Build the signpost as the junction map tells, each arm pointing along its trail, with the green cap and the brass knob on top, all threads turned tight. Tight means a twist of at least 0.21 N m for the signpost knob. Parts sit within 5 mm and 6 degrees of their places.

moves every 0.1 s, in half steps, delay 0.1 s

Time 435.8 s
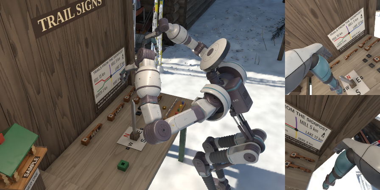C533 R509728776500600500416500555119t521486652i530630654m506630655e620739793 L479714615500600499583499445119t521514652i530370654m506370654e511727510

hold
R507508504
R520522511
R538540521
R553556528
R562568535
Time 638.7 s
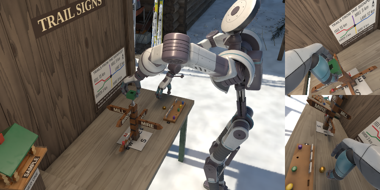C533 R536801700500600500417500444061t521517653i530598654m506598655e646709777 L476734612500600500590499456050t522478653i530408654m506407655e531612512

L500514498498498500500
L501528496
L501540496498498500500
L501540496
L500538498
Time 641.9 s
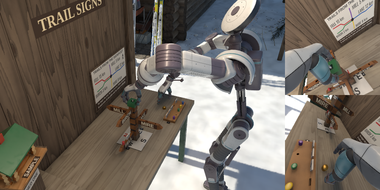C533 R536814700501600500417501444061t522504653i522617655m508554593e644716775 L477750611501600498589499454054t522481653i530406654m506406655e524623512

R500522500t500511500i500489500 L500500498t500506500i500493500m500494500
R500510498t500511500i500489500 Lt499510500i500490500m500491500
Rt500504500i500489500 Lt499508500m500492500
Rt500502500i500495500 L500498500t499504500i500495500
Rt500502500i500495500 L500490502
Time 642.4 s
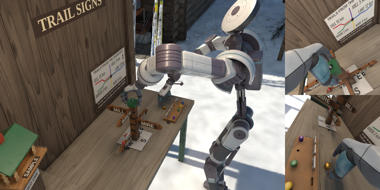C533 R536818700500600500417500444039t522518653i522599655m508554593e643717774 L477750611500600498589499454073t521490653i530396654m506396655e524623512

Ri500496500 L500480502t500499500
Ri500497500 L502460502
Rt501510499i501489499m501500497 L502446500e528452504
Rt500501500i500499500m501500500 L509434498e536446502
R502500500t500505500i500495500m500500499 L516432491e545444492
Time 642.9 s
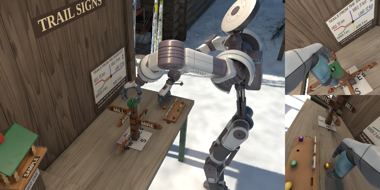C533 R536818700500600500417500444028t522524653i523591654m509554591e643717774 L476741611500600498589499454074t521489653i530395654m506395655e529615512

Rt500496501i499505501m500500502 L524422475e562446473
Rt500497500i499503500 L529410455e584438457
L531410435e595464425
L530418423500498500500e589520387
L525438417e575572367
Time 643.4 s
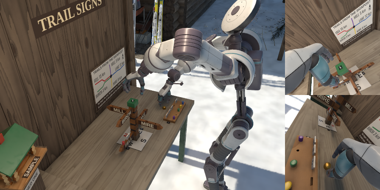C533 R537819701501600500417500444033t522521653i521595654m509554593e643717774 L484718599500600499589500455074t521489653i530395654m506395655e550607496

L518450420e573566387
L514464419e578524427
L512470421e584500447
L512474419e584498454
L509486406e586502456
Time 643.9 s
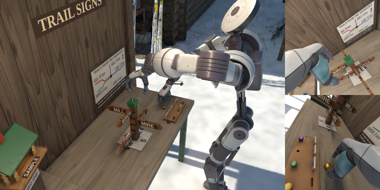C533 R536819701500600500417500444034t522520653i521595654m509554593e643717774 L488708579500600499589500455074t521489653i530395654m506395655e570616475

L501496389e590498463
L490516383e577500470
L482534389e556504478
L470552405e526512483
L461570419498498500500
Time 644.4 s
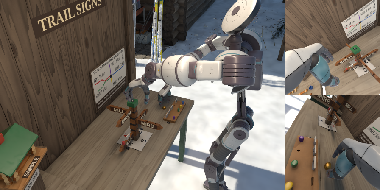C533 R536818700500600500417500444034t522520653i521595654m509554593e643717774 L486713552500600500589500455074t521489653i530395654m506395655e587617467

L449582437
L441586454
L436592473
L431592488
L427590506
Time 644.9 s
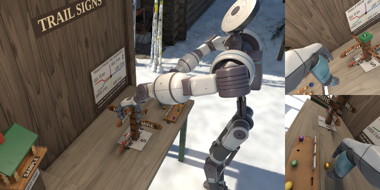C533 R536818700500600500417500444034t522520653i521595654m509554593e643717774 L471735541501600499590499455074t521489653i530395654m506395655e575632464

L424586520500498502500
L425578530
L426570538
L427560541500498502500
L431550544
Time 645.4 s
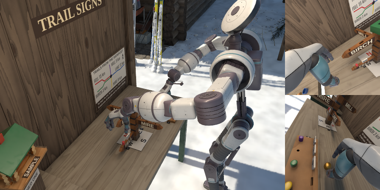C533 R536818701500600500417500444034t522520653i521595654m509554593e643717774 L454753547501600499590499456074t521489653i530395654m506395655e558669463

L439540544
L450530540
L465516529
L482504516
hold
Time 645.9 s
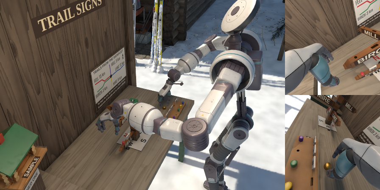C533 R536818701500600500417500444034t522520653i521595654m509554593e643717774 L441762556501600499590499456074t521489653i530395654m506395655e551698470

hold
hold
hold
hold
L502500502
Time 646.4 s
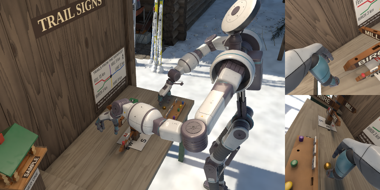C533 R536818700500600500417500444034t522520653i521595654m509554593e643717774 L441762556500600499590500456074t521489653i530395654m506395655e551698470

hold
hold
hold
R500508500
R500518502
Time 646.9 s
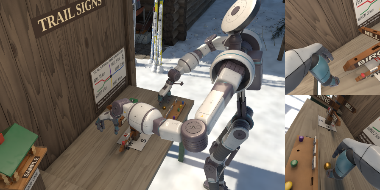C533 R536819701500600500417500444034t522520653i521595654m509554593e643717774 L441761556500600499590500456074t521489653i530395654m506395655e551698470

R500526502
R500528500500502502500
R500530500
R502528500
R500520502
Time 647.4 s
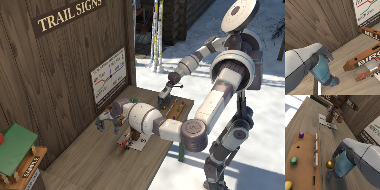C533 R536826701500600500417500445034t522520653i521595654m509554593e643721773 L441761556500600499590500456074t521489653i530395654m506395655e551698470

R500514500
R500508500
hold
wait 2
Rt499504500i500497500
Rt500506500i501495500
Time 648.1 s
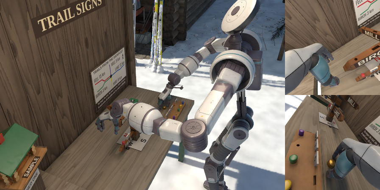C533 R536828701500600500417499445033t522521653i521594654m509554593e642722772 L441761556500600499590500456074t521489653i530395654m506395655e551698470

hold
Rt500504500i500496500
Rt500503500i500496500
Rt500503500i500496500
Rt500503500i501496500
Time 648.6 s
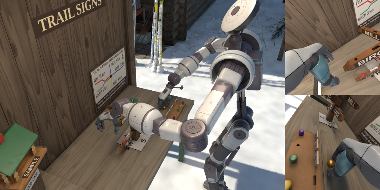C533 R536828701500600500417500445023t522527653i522588655m509554593e642722772 L441761556500600499590500456074t521489653i530395654m506395655e551698470

Rt500503500i501496500
Rt499504500i500496500
Rt500504500i500496500
Rt500504500i500496500
Rt500504500i500496500
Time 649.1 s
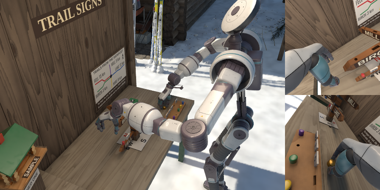C533 R536828701500600500417500445014t521533653i523581655m509554593e642722772 L441761556500600499590500456074t521489653i530395654m506395655e551698470

Rt500499500i501496500
Rt500503499i500497499
Rt501508498i501493498m500500497
Rt501514497i501489497m500499496
R500498500t501514497i502488497
R500492500t501514497m500500496
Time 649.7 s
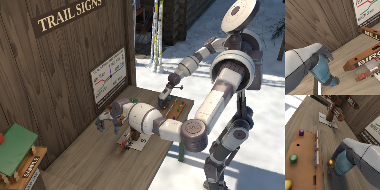C533 R536828701500600500417500445012t521534653i523580654m509553590e642722772 L441762556500600499590500456074t521489653i530395654m506395655e551698470

R500484500i502487497m500500496
R500478500m500500496
R498466498500498500500m500500496
R495446493500496500500
R489424485500492500500i502487496m500500496e487460511
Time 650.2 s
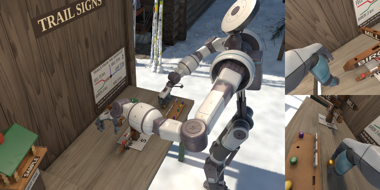C533 R536822700499600500417499444012t521535653i523580655m509554584e643719774 L441761556500600499590500456074t521489653i530395654m506395655e551698470

R482408471500490498500e475454511
R472400459500488498500m500501497e464458506
R466400449500488498500e454466502
R459404444500488500500e447470498
R456408439500488500500m500501498e438474494
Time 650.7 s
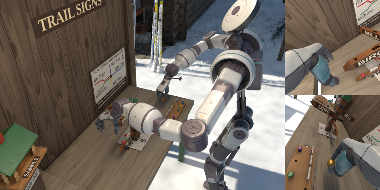C533 R530798692500600501423500437012t521534653i523580655m509555580e634709775 L442762556500600499590500456074t521489653i530395654m506395655e551698470

R455410434498488500500e433474489
R455414434498488500500e427474486
R454416432500488500500e424472481
R452422430500488498500e419474476
R449422427500490500500e419474469
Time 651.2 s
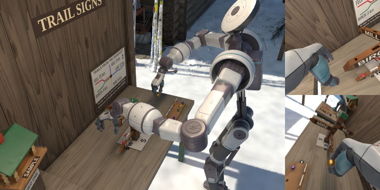C533 R519777675500600500430500429013t521534653i523580655m509555578e615703770 L442762556500600499590500456074t521489653i530395654m506395655e551698470

R449424427500490500500e417474467
R449426425498488500500e416472462
R447428424498488500500e415472458
R446428422500488502500e416470452
R446432420500488502500e418472446
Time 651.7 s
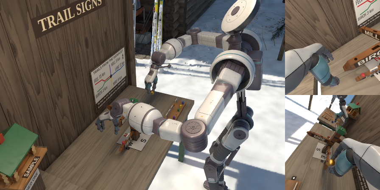C533 R506757655500600500437500422013t521534653i523580655m509555578e594695760 L441761556500600499590500456074t521489653i530395654m506395655e551698470

R446434420500488500500e419470443
R444438420500490500500e420472437
R443440417500490500500e423474433
R441442415500488502500e424474427
R442448413500488502500e427476422
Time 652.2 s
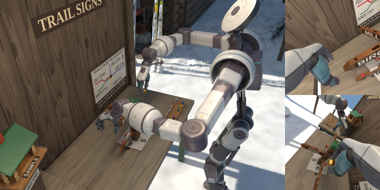C533 R490740632500600500447500415013t521534653i523580655m509555578e573688743 L441761556500600499590500456074t521489653i530395654m506395655e551698470

R440454412500488502500e429480416
R441466417500490502500e437484418
R449488425500492500500
R463508445500494502500 L500500500
R478518468500494502500
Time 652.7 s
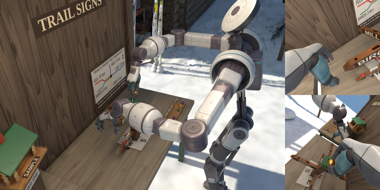C533 R477734612500600500454500411013t521534653i523580655m509555578e559686723 L441762556500600499590500456074t521489653i530395654m506395655e551698470

R492522490
R498512500
hold
hold
hold
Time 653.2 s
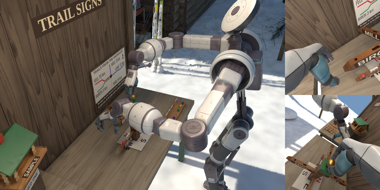C533 R475737611500600500456500410013t521534653i523580655m509555578e558688721 L441761556500600499590500456074t521489653i530395654m506395655e551698470

hold
R500500500
R500502502498500500500t503513497
R500506502498498500500
R499506504498498500500
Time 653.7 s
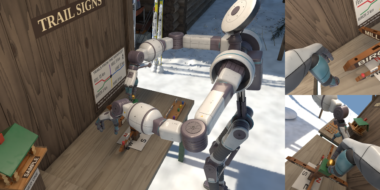C533 R475737611500600499456499410013t522534653i523580655m509555578e558689721 L441761556500600499590500456074t521489653i530395654m506395655e551698470

R497506503498498502500
R498506502
R500510500
R500508500
R500510500
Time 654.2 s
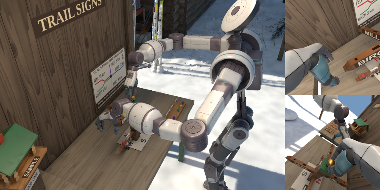C533 R475739611499600498457498410013t523534653i523579654m509555578e558691722 L441761556500600499590500456074t521489653i530395654m506395655e551698470

R500508500
R500506500
R500504500t500513497
R500506500
R500506500
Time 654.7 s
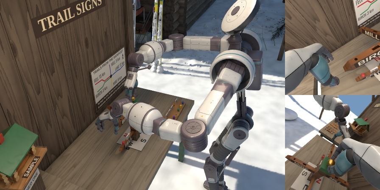C533 R475741611499600498457498410013t523534653i523579654m509555578e559692721 L441761556500600499590500456074t521489653i530395654m506395655e551698470

R500504500
R500502500
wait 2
Rt501506498i501494498m500500501
Rt500496500i500504500m500500503
Rt498495500i502505500m500500504
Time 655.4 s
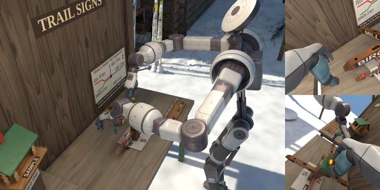C533 R475742611499600498457498410014t522533653i524580654m509555579e559692721 L441762556500600499590500456074t521489653i530395654m506395655e551698470

Rt491498500i508502500
Rt485503500i515497500m500500503
Rt482509500i516492500
Rt488510500i512491500m500500502
Rt498511500i503490499m500500502
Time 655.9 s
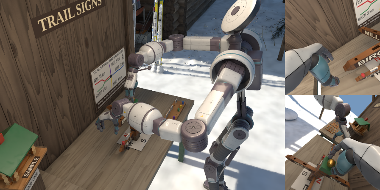C533 R475742611499600498457498410008t503537653i542577655m509555584e559692721 L441761556500600499590500456074t521489653i530395654m506395655e551698470

Rt507512500i496488498
Rt510513499i492487497
Rt510507500i493490497
Rt510506500i493491497m500500501
Rt512506499i493492496
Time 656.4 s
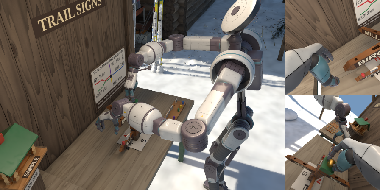C533 R475742611499600498457498410002t507542654i539573655m509555586e559692721 L441761556500600499590500456074t521489653i530395654m506395655e551698470

Rt513506498i493492496
Rt513507497i492491495
Rt514508497i492491496
Rt513510497i492490496
Rt512511497i494489497
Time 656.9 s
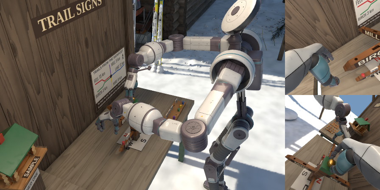C533 R475742611499600498457498410011t517535654i528578655m509555586e559692721 L441761556500600499590500456074t521489653i530395654m506395655e551698470

Rt510513496i496488496
Rt504499500i497501500
Rt502496500i499504500m500500501
Rt501496500i501505500
Rt495498499i505503499
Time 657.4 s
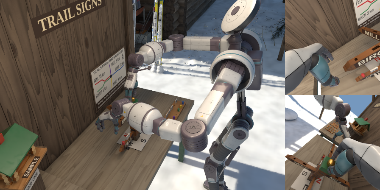C533 R475742611499600498457498410018t522531654i524583655m509555587e559692721 L441761556500600499590500456074t521489653i530395654m506395655e551698470

Rt487502500i512498500
Rt482507500i516493500
Rt485510500i515491500
Rt494510499i507491499
Rt503512499i498489498
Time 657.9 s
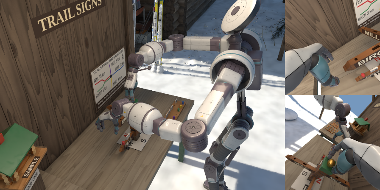C533 R475742611499600498457498410006t502539653i543575654m509555587e559692721 L441762556500600499590500456074t521489653i530395654m506395655e551698470

Rt510513499i493487497
Rt512508500i493489497
Ri494491497
Rt511506499i493491496
Rt512506498i492492496
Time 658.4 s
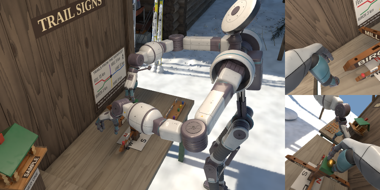C533 R475742611499600498457498410003t507541653i539574655m509555587e559692721 L441761556500600499590500456074t521489653i530395654m506395655e551698470

Rt514507498i492491496
Rt515508498i492491496
Rt514509497i492490496
Rt514511497i493489496
Ri495488496
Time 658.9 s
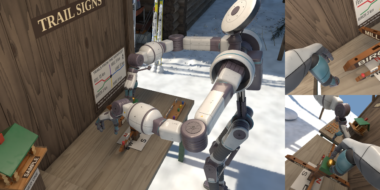C533 R475742611499600498457498410011t517535653i527579655m509555587e559692721 L441762556500600499590500456074t521489653i530395654m506395655e551698470

Rt505499500i496500500
Rt503497500i498503500
Rt502495500i500505500
Rt498496500i503503500
Rt491500500i510500500
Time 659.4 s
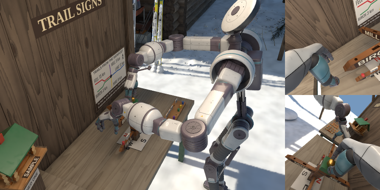C533 R475742611499600498457498410019t521531654i524584655m509555587e559692721 L441761556500600499590500456074t521489653i530395654m506395655e551698470

Rt484505500i516495500
Rt483510499i516491499
Rt489510499i509490499
Rt500511500i501490499
Rt508512500i494488498
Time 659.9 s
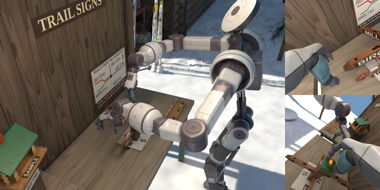C533 R475742611499600498457498410003t503541653i543574654m509555587e559692721 L441761556500600499590500456074t521489653i530395654m506395655e551698470

Rt510512499i492487496
Rt511507500i493490497
Rt511506499
Rt512506499i493491496
Rt513507498i492491496
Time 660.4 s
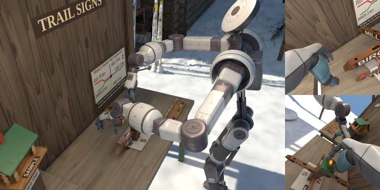C533 R475742611499600498457498410004t507541653i539574655m509555587e559692721 L441761556500600499590500456074t521489653i530395654m506395655e551698470

Rt514507497i492491495
Rt514509497i492490496
Rt513510497i493489496
Rt512512497i494488496
Ri496488496
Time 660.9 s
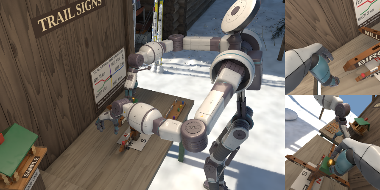C533 R475742611499600498457498410012t520535654i526579655m509555587e559692721 L441762556500600499590500456074t521489653i530395654m506395655e551698470

Rt503498500i497502500
Rt501495499i499504500
Rt499495499i501504500
Rt493498500i507502500
Rt486503500i514497500
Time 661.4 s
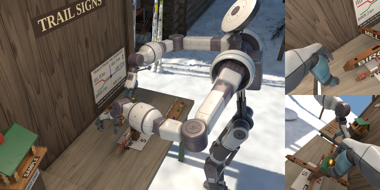C533 R475742611499600498457498410019t518530653i528583655m509555587e559692721 L442761556500600499590500456074t521489653i530395654m506395655e551698470

Rt482508500i517492500
Rt486510500i512490500
Rt495510500i504491499
Rt505512500i496489498
Rt511513499i493487497
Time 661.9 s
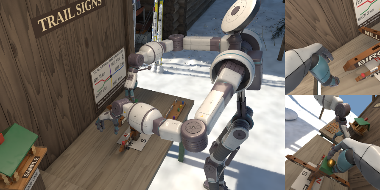C533 R475742611499600498457498410001t504543653i542573655m509555587e559692721 L441761556500600499590500456074t521489653i530395654m506395655e551698470

Rt511507500i493490497
Rt511506499
Rt511506499i493491496
Rt512506498i493491496
Rt513507498i492491496
